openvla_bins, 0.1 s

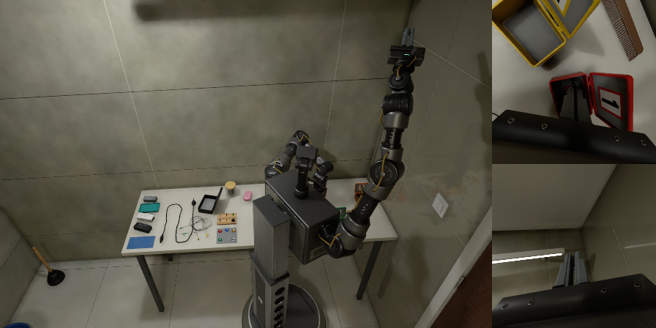R 586 -472 1110, 24 -95 19, 94 18 -29, 5. L 469 224 2087, 3 65 76, 76 -50 41, 3. Base. Camera 2318, -4 -79 -61

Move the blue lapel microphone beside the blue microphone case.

128 128 128 128 128 128 0 128 130 129 126 112 107 15 128 128 128
